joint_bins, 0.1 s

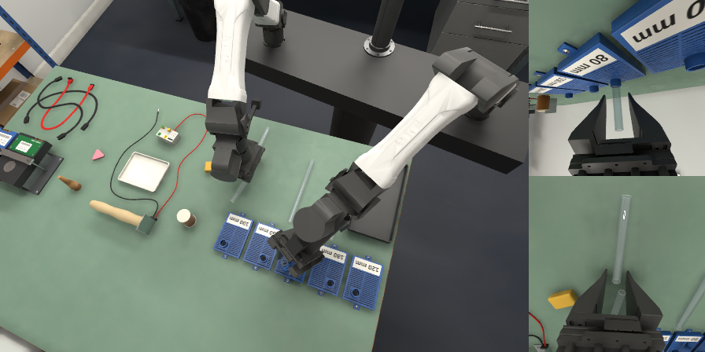R joints 20 46 79 57 90 12, 430 -155 14, -2 0 -100, -14 99 0, 33. L joints 22 50 77 0 89 -1, 635 69 45, 73 -31 -61, 39 92 0, 38. Camera 711 137 731, -31 -30 -90, -51 85 -10

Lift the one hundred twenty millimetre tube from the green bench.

128 128 128 127 128 128 111 128 128 128 128 128 128 128
